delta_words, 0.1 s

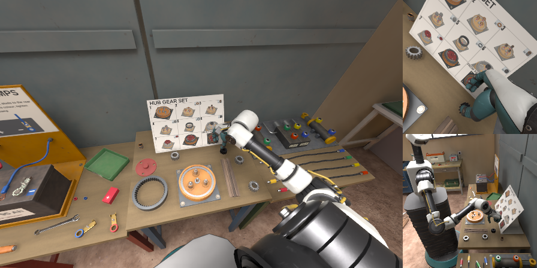R 108 564 486, -4 100 -8, -44 5 89, 41, tips 15 18 124, 24 75 126, 6 75 126, -10 40 66, -21 39 60. Base. Camera 648, 3 72 69, 100 -4 0

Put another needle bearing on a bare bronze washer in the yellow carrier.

R right 41 up 4 away 32 tipaway 2 cw 9 tipright 1 open 1t500500500i500500499m500500500r500500500l500500500
